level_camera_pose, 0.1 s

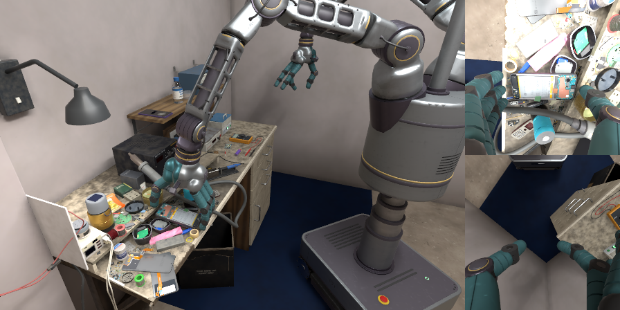R 427 446 1757, 0 100 0, -92 0 -39, 72, tips 0 -53 231, 37 160 210, 0 47 233, -37 160 210. L -202 676 836, -20 98 6, -96 -21 21, 178, tips 0 104 232, 37 -102 235, 0 -102 235, -37 -102 234. Camera 1503, 0 47 88, 100 1 0
R607611689500600500408500461072t500500500i500500500m500500500r500500500 L450669459480598506404479521178t500500500i500500500m500500500r500500500

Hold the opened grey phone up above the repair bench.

R607611689500600500408500461068t500501500i500504497m500497497r500504496 L450672459479598506405478521178
